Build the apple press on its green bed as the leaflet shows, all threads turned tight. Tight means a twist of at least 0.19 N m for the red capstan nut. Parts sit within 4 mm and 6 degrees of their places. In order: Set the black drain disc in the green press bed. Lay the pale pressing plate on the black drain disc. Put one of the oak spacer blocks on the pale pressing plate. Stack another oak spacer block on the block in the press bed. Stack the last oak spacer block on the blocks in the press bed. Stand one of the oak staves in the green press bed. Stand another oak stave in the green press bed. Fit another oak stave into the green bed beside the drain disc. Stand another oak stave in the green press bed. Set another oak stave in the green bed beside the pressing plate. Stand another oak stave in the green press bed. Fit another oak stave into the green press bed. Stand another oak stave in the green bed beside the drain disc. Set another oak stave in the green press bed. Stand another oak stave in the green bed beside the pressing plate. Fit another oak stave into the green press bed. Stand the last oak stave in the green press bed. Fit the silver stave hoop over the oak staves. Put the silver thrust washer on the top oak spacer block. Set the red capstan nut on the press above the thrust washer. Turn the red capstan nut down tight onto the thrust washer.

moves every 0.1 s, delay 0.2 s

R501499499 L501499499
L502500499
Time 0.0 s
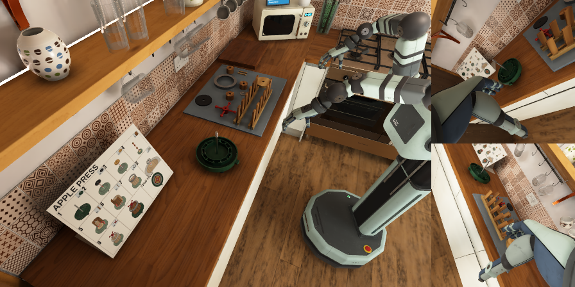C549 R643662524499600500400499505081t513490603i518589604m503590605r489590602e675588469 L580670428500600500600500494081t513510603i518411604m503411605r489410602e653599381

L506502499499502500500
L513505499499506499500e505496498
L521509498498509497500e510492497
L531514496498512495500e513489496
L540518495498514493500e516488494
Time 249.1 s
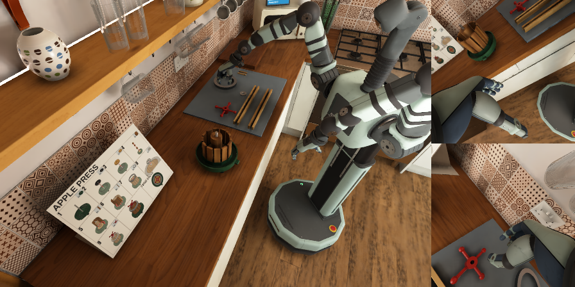C549 R508678521500598483405506530021t513516604i513563605m505536562r491534555e590592506 L592691409539592508591463482081t513510603i518411604m503411605r489410602e640584383

R499515552504516499500
R499517551503517499500
R500519551503516499500
R500521550504516499500
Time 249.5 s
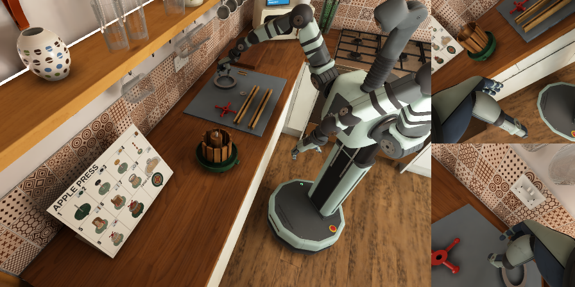C549 R507684544499599487415506552021t513516604i513563605m505536562r491534555e584597512 L592691409539592508591463482081t513510603i518411604m503411605r489410602e640584383

R500523549504516499500
R499525548503516499500
R499525548503515499500
R499525548503515499500
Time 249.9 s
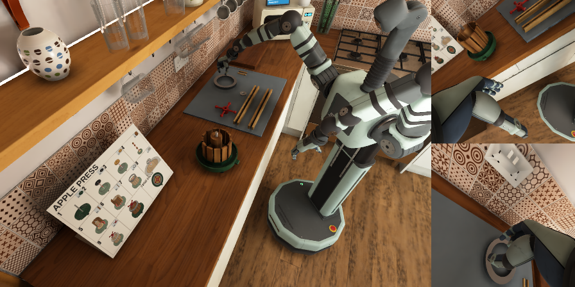C549 R507693565498600492429505570021t513516604i513563605m505536562r491534555e576607519 L592691409539592508591463482081t513510603i518411604m503411605r489410602e640584383

R499525547503515499500
R499525547504516499500
R499524547504515500500
R499523544503514500500
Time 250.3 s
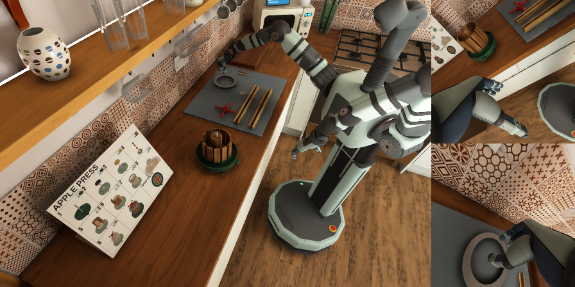C549 R506704586499600496446503584021t513516604i513563605m505536562r491534555e569623527 L592691409539592508591463482081t513510603i518411604m503411605r489410602e640584383

R499522538503513499500
R500520525502509500500
R501516512
R502508503501501501500
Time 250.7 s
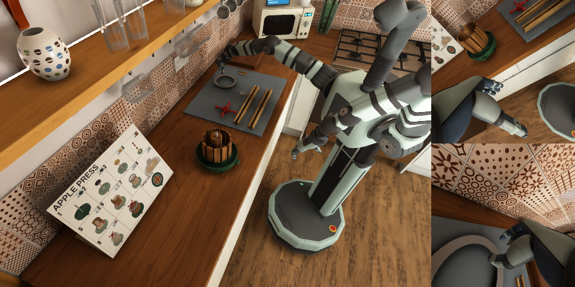C549 R506715604501600499465501593021t513516604i513563605m505536562r491534555e565643534 L592691409539592508591463482081t513510603i518411604m503411605r489410602e640584383

R502501499501500500500
hold
hold
R501499499
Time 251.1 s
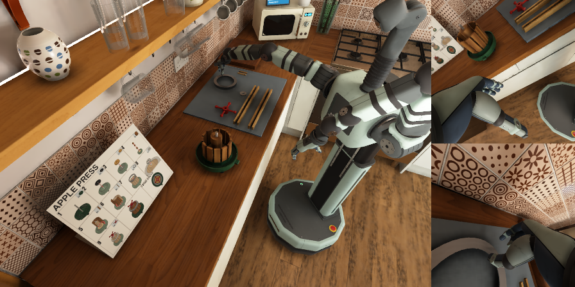C549 R506718606500600500466500594021t513516604i513563605m505536562r491534555e565646535 L592691409539592508591463482081t513510603i518411604m503411605r489410602e640584383

hold
R502499499
R503503498
R503507498
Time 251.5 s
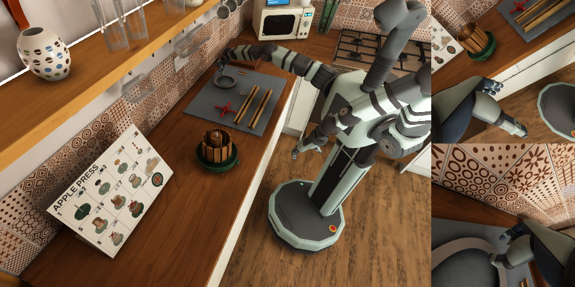C549 R506718606500600500466500594021t513516604i513563605m505536562r491534555e565646535 L592691409539592508591462482081t513510603i518411604m503411605r489410602e640584383

R504510498
R504510499
R503509498
R502508499
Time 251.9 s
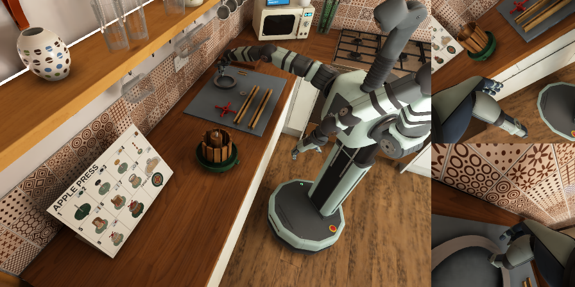C549 R506722605500600500466500594021t513516604i513563605m505536562r491534555e565648535 L592691409539592508591463482081t513510603i518411604m503411605r489410602e640584383

R502504499
hold
hold
hold
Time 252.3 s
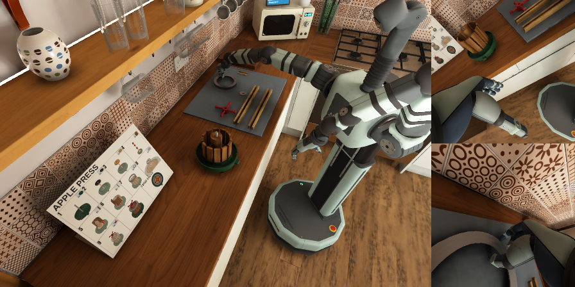C549 R506725605500600500466500594021t513516604i513563605m505536562r491534555e565650535 L592691409539592508591462482081t513510603i518411604m503411605r489410602e640584383

hold
R502498498
hold
R502498498
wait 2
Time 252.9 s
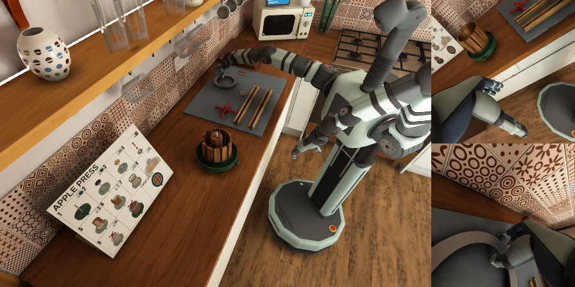C549 R507725605500600500466500594021t513516604i513563605m505536562r491534555e565649535 L592691409539592508591463482081t513510603i518411604m503411605r489410602e640584383

hold
R502499499t500503500i500496500
Rt500505500i500495500
R502500499
Rt499504500i499495500
Rt499504500i499495500
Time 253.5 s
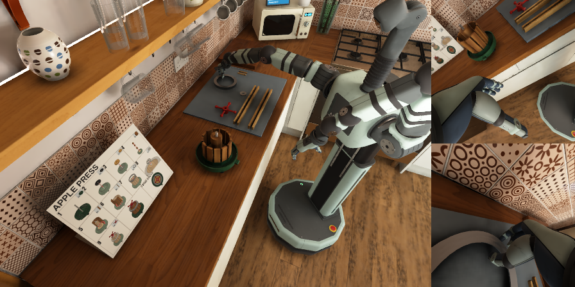C549 R507725605500600500466500594015t513520604i513559605m505536562r491534555e565650535 L592691409539592508591463482081t513510603i518411604m503411605r489410602e640584383

R502498499t499504500i500494500
Rt500504500i501494500
Rt500504500i501494500
Rt500504500i500499500
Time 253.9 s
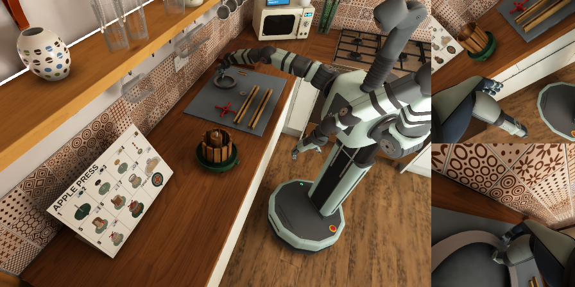C549 R507725605500600500466500594008t512524605i513553606m505536562r491534555e565650535 L592691409539592508591462482081t513510603i518411604m503411605r489410602e640584383

Rt500505500
Rt500503499i500495498
Rt501506498i502489497m500500498r500500499
Rt501507497i502487496m500500497r500500498
Rt501509497i502489497
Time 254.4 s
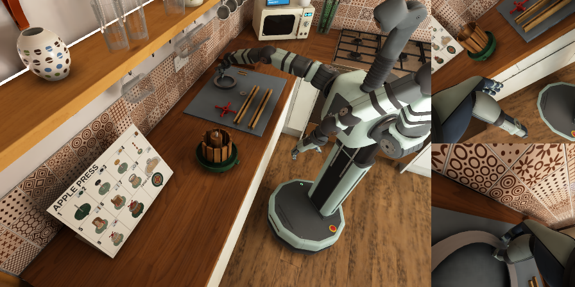C549 R507725605500600500466500594004t513526605i513550605m505536562r491534555e565650535 L592691409539592508591463482081t513510603i518411604m503411605r489410602e640584383

R502496497500499500500i501491497m500500497r500500498
R501486491500496500500m500500497r500500498
R500476481500493500500r500500498
R498474465500489500500
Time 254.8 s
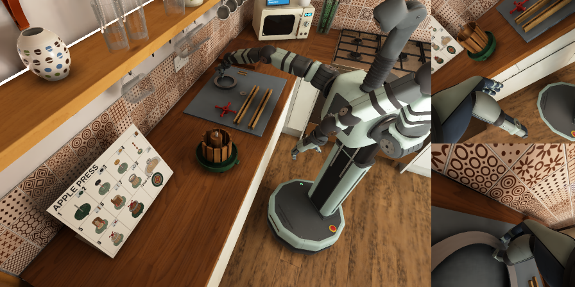C549 R506724604500600500464500593004t513526604i513549605m506536558r491534552e565647534 L592691409539592508591462482081t513510603i518411604m503411605r489410602e640584383

R497478452500486500500m500500497r500500498
R496481445500484500500
R496482444499484500500e501465472
R496483444499484500500m500501498r500501498e502469472
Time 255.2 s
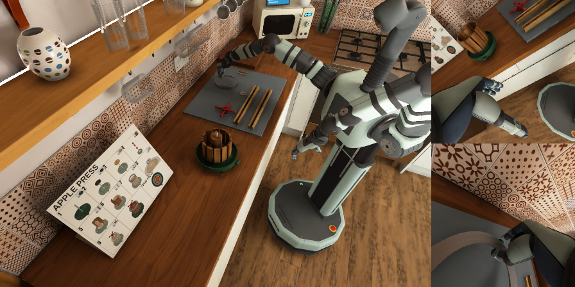C549 R504715586500600501447499585004t513526604i513549605m506537555r491534550e565628526 L592691409539592508591462482081t513510603i518411604m503411605r489410602e640584383

R495483444499484500500
R495483443500484499500
R495483443500484499500r500501498
R495483443499484500500
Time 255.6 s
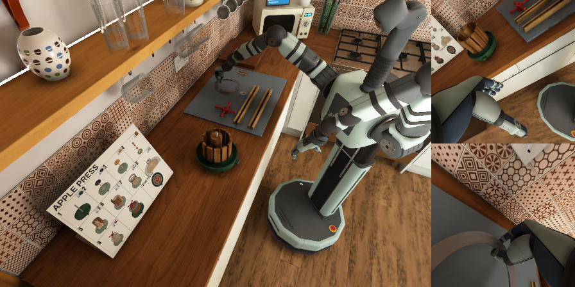C549 R501708563500600501429499570004t513526604i513549605m506537553r491535548e566615514 L592691409539592508591462482081t513510603i518411604m503411605r489410602e640584383

R495483444499484500500
R495483444499484500500
R495483443499484499500
R495483444500484499500
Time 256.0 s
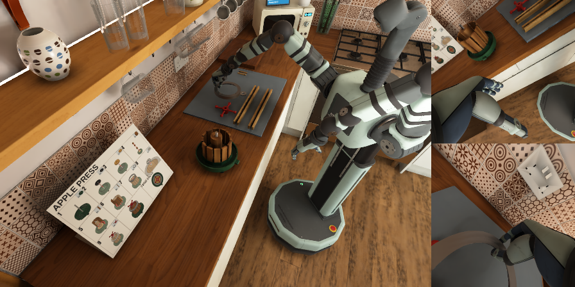C549 R498702539499600500414499552004t513526604i513549605m506538553r491536547e570607504 L592691409539592508591462482081t513510603i518411604m503411605r489410602e640584383

R495483443500484500500
R495483443500484500500
R495483444500484500500
R495483444499484500500
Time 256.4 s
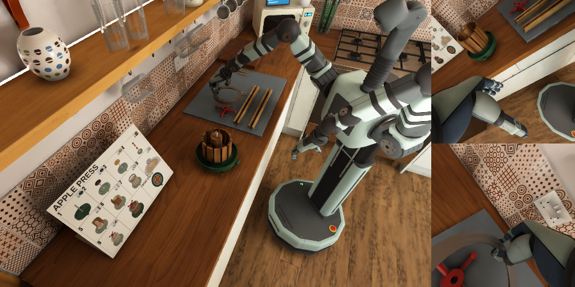C549 R496695516500600501405499531004t513526604i513549605m506538553r491536547e573602494 L592691409539592508591462482081t513510603i518411604m503411605r489410602e640584383

R495482444499484500500
R495482444500484499500
R495483443500484499500
R495483443500484500500
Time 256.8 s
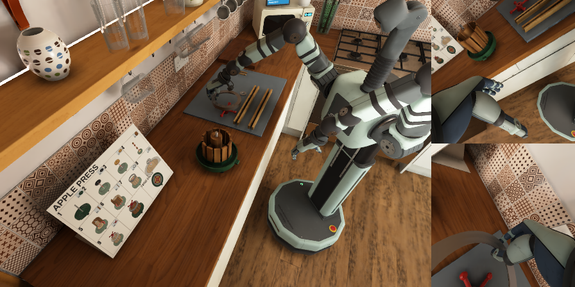C549 R493688493500600501400500508004t513526604i513549605m506538553r491536547e576599486 L592691409539592508591462482081t513510603i518411604m503411605r489410602e640584383

R495483443499484500500
R495483444500484500500
R495483444500484500500
R495484444500484500500
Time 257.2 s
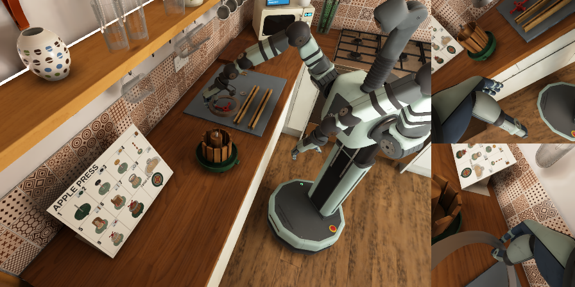C549 R490682469499600500401500485004t513526604i513549605m506538553r491536547e577599479 L592691409539592508591463482081t513510603i518411604m503411605r489410602e640584383

R495483444500484499500
R495483444500484499500
R496485444500484500500
R496491446500483500500
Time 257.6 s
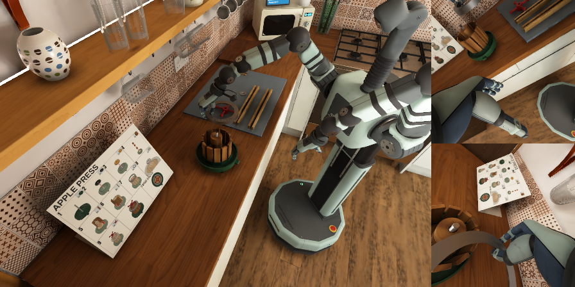C549 R487675446500600501407500463004t513526604i513549605m506538553r491536547e575603473 L592691409539592508591463482081t513510603i518411604m503411605r489410602e640584383

R496499450500483500500
R497516463499488500500
R499530477
R500532490
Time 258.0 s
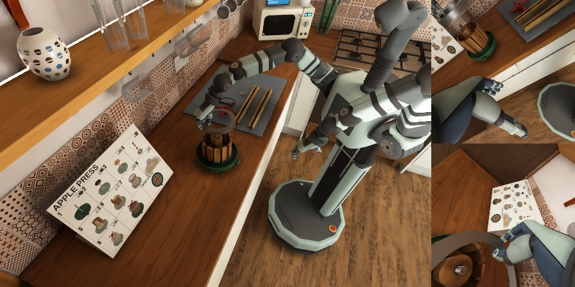C549 R484676425500600501418500443004t513526604i513549605m506538553r491536547e569612468 L592691409539592508591463482081t513510603i518411604m503411605r489410602e641584383

R501524498
R502512501
hold
hold
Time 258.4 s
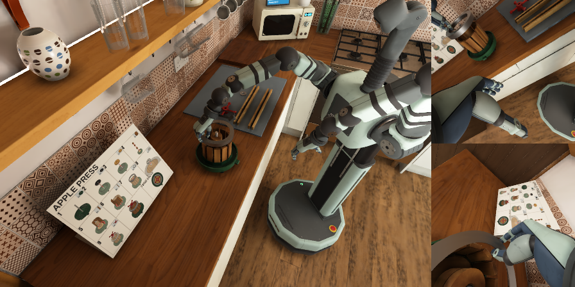C549 R484686423500600500418500443004t513526604i513549605m506538553r491536547e567616465 L592691409539592508591463482081t513510603i518411604m503411605r489410602e641584383

hold
R501499501
R501499501501500500500
hold
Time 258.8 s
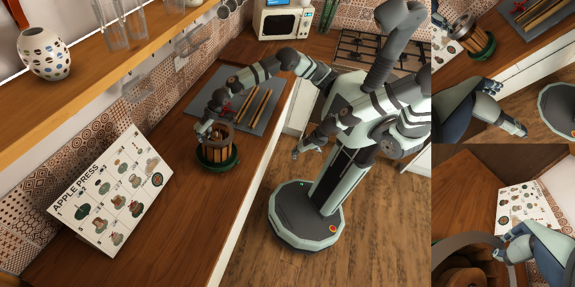C549 R484686423500600500418500443004t513526604i513549605m506538553r491536547e567616465 L592691409539592508591463482081t513510603i518411604m503411605r489410602e641584383

hold
hold
hold
R502499501
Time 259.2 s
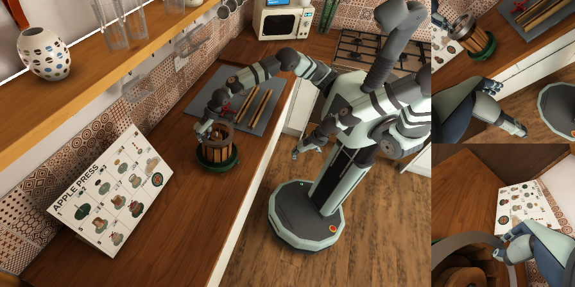C549 R484686423500600501418500443004t513526604i513549605m506538553r491536547e567617465 L592691409539592508591463482081t513510603i518411604m503411605r489410602e641584383

hold
R501499502
R501499501
hold
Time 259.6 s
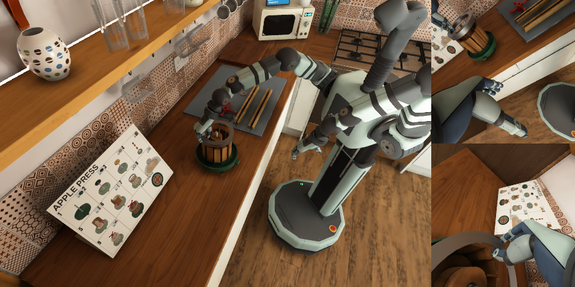C549 R484686423500600501418500443004t513526604i513549605m506538553r491536547e567616465 L592691409539592508591463482081t513510603i518411604m503411605r489410602e641584383

hold
R502500500
R502502500
R501504501501500501500
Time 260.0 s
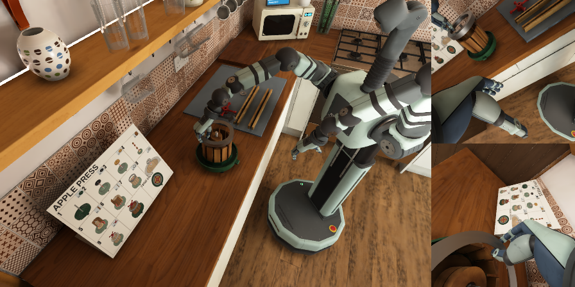C549 R484687423500600501418500443004t513526604i513549605m506538553r491536547e567617465 L592691409539592508591463482081t513510603i518411604m503411605r489410602e641584383

R501504501
R502504500
R502504500501500501500
R501505500
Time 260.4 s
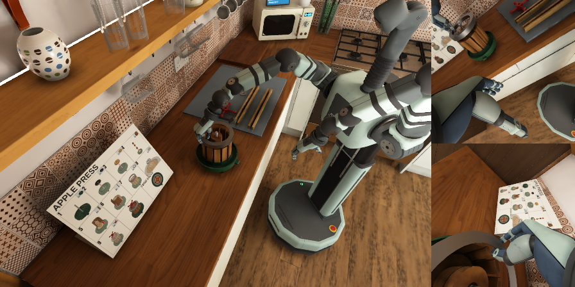C549 R484689423499600501418500443004t513526604i513549605m506538553r491536547e567617464 L592691409539592508591463482081t513510603i518411604m503411605r489410602e641584383

R501505500
R501504500
R502504500
R502504500
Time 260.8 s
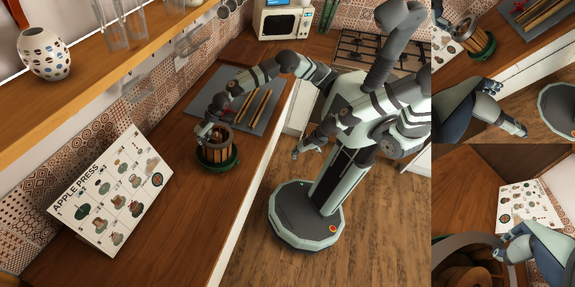C549 R484691423498600502418499443004t513526604i513549605m506538553r491536547e567618464 L592691409539592508591463482081t513510603i518411604m503411605r489410602e641584383

R502504501
R501504501
R501504501
R501504500
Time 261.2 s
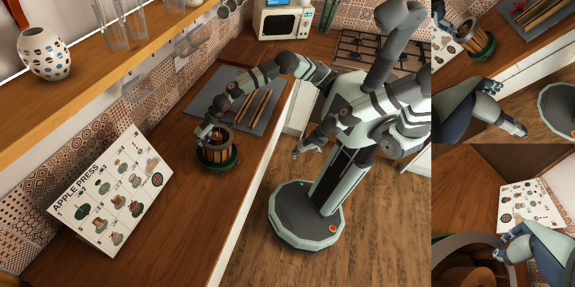C549 R484693423498600502418499443004t513526604i513549605m506538553r491536547e566619463 L592691409539592508591463482081t513510603i518411604m503411605r489410602e641584383

R502504500
R502505500
R501505501
R501503501
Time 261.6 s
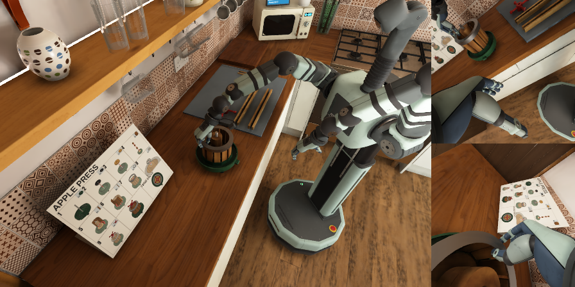C549 R484695423498600502418499443004t513526604i513549605m506538553r491536547e566620463 L592691409539592508591463482081t513510603i518411604m503411605r489410602e641584383

R501502501
hold
R501499500
hold
hold
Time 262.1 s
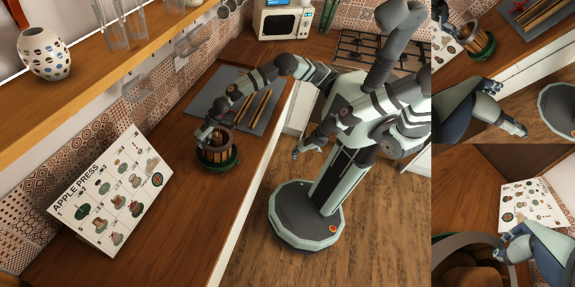C549 R484696423497600502418499443004t513526604i513549605m506538553r491536547e565621463 L592691409539592508591463482081t513510603i518411604m503411605r489410602e640584383

hold
R502500501
hold
Rt500508498i501493498
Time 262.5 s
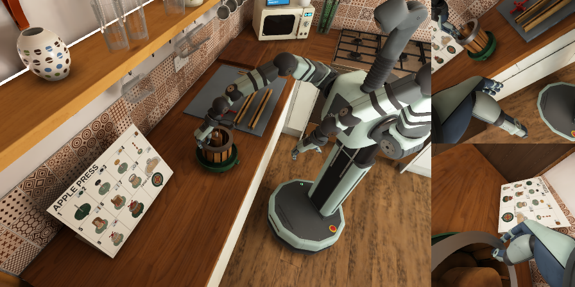C549 R484696423498600502418499443004t513526604i513549605m506538553r491536547e565621463 L592691409539592508591463482081t513510603i518411604m503411605r489410602e640584383

R501499501t500503499i500497499
Rt500499500i500501500
hold
Ri500501500
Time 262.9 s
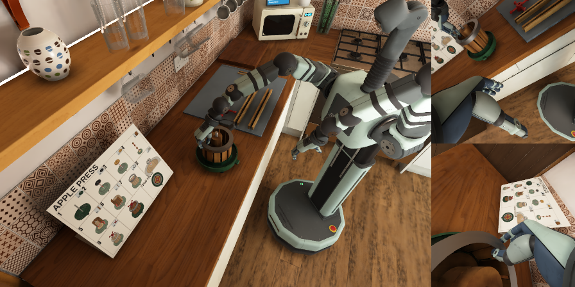C549 R484696423498600502418499443005t513526604i513549605m506538553r491536547e565620463 L592691409539592508591463482081t513510603i518411604m503411605r489410602e640584383

Rt500499500i500501500
R502498500t500498500i500502500
R502497500t500493500i499508500m500500502r500499502
R501495500t500491500i499511500r500499504
R501484500500501500500m500499506r500499505
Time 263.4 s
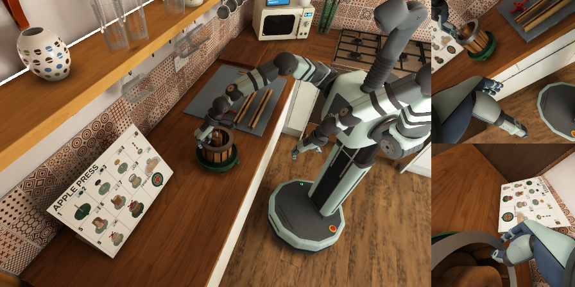C549 R484696423498600502418500443010t513522604i513553605m506537553r491536547e566620463 L592691409539592508591463482081t513510603i518411604m503411605r489410602e641584383

R501470501500502501500t500497500m500500505r500499505
R504465511499504501500m500500505r500499504
R507468525499505500500m500500504r500499504
R508483541498506500500
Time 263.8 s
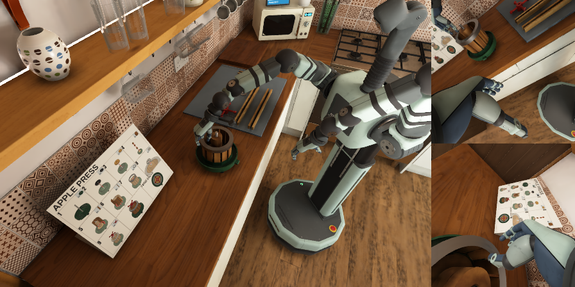C549 R484686424497600502416499445021t513516604i512562605m506537559r491534553e569615464 L592691409539592508591463482081t513510603i518411604m503411605r489410602e641584383

R509500551498506500500
R509511556499506500500
R510513556499505500500
R510513556499505500500
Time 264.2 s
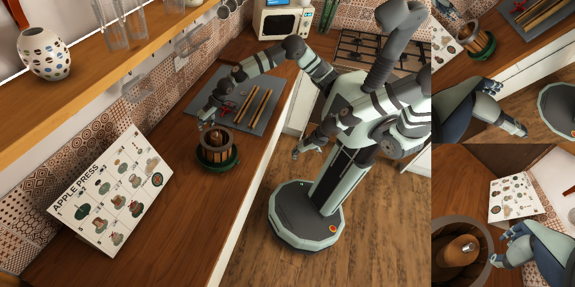C549 R487684444497600500412497453021t513516604i512562605m506537562r491534555e572606473 L592691409539592508591463482081t513510603i518411604m503411605r489410602e640584383

R511512556499505500500
R513512555499505500500
R514512555499505500500
R515512555499505499500
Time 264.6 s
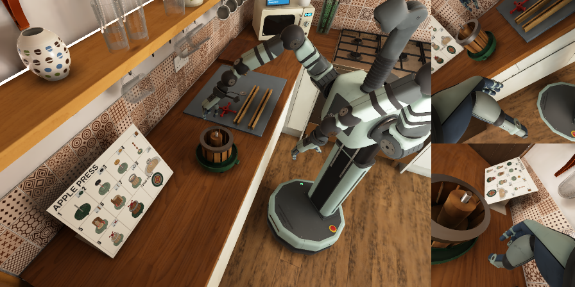C549 R492689467497600498409496459021t513516604i512562605m506537562r491534555e573602484 L592691409539592508591463482081t513510603i518411604m503411605r489410602e640584383

R516512554499505499500
R518512553499505500500
R520512552499505500500
R522512551499505500500
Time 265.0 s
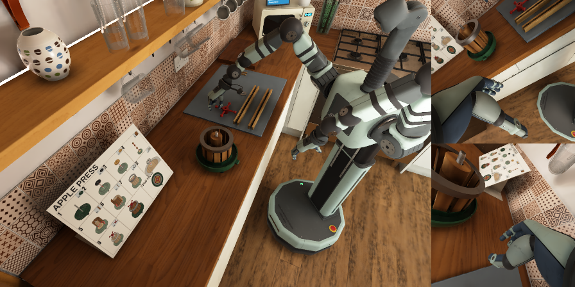C549 R498695489497600497406496466021t513516604i512562605m506537562r491534555e574601497 L592691409539592508591463482081t513510603i518411604m503411605r489410602e640584383

R524512551499505500500
R526512550499506500500
R527512549499506500500
R528512548499505500500
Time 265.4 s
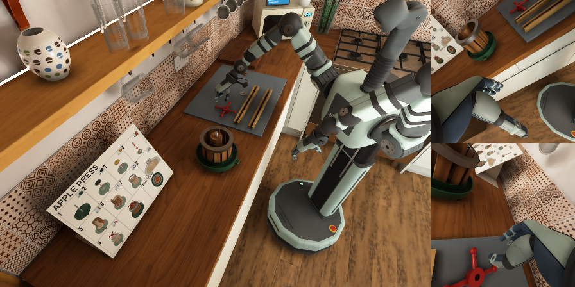C549 R507700511497600496404496474021t513516604i512562605m506537562r491534555e577602510 L592691409539592508591462482081t513510603i518411604m503411605r489410602e640584383

R530512548499505500500
R531512547499505500500
R532512546499505500500
R532512546499505500500e502511520
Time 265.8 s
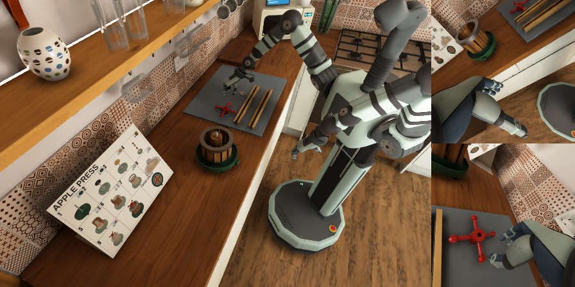C549 R519706531496600494402495481021t513516604i512562605m506537562r491534555e581604523 L592691409539592508591462482081t513510603i518411604m503411605r489410602e640584383

R532511546500505500500e500513518
R530511544500505500500e496516516
R527511539499504500500e499518518
R520513529499503500500e500517517
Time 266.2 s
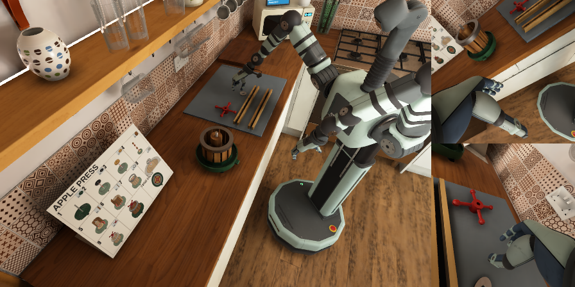C549 R532711550496600493401495488021t513516604i512562605m506537562r491534555e583609531 L592691409539592508591463482081t513510603i518411604m503411605r489410602e640584383

R512515516
R505510506
R502504500
hold
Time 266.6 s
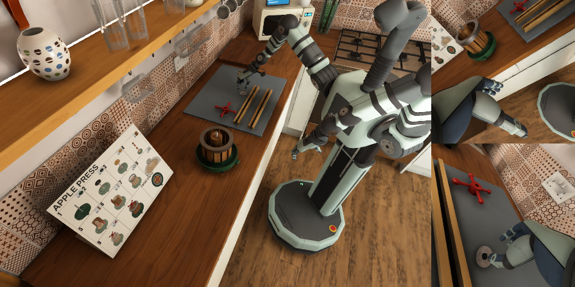C549 R538717559495600492401495491021t513516604i512562605m506537562r491534555e583615537 L592691409539592508591463482081t513510603i518411604m503411605r489410602e640584383

hold
hold
hold
Ri500501500
Rt500495501i500506501
